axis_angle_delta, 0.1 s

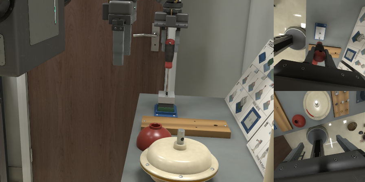R 363 -134 294, 0 0 -100, 0 -100 0, 110. L 466 281 246, 0 1 -100, 100 -6 0, 31. Base. Camera 475 -918 444, -9 95 -29, 99 11 4

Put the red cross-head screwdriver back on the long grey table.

right position: 0.0 0.0 0.0
left position: 0.3 0.2 1.1; rotation: 0.00 0.00 1.00 2.0; gripper: 2.7
base: 0.0 0.0 0.0
